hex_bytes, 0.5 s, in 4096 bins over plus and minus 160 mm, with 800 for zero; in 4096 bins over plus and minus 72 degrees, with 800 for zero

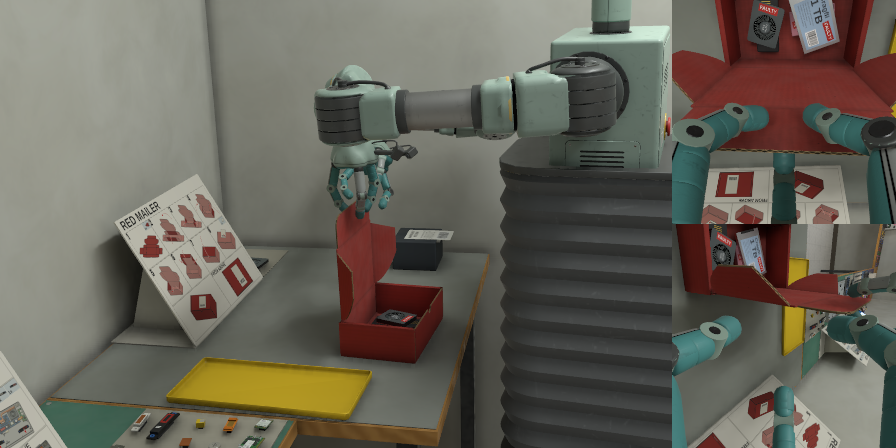R 51 485 1913, -10 53 -84, -61 -70 -37, 72, tips 0 -44 147, 38 23 147, -38 22 146. L 19 469 1729, 2 100 4, 19 4 -98, 29, tips 0 25 147, 19 -11 147, -18 -11 147. Base. Camera 1520, -1 28 96, 100 5 0

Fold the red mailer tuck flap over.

8008008008008008007DA8008008008008008008008008007ED7F7806800800800EFD8007837FD7A583480285A834802800800800
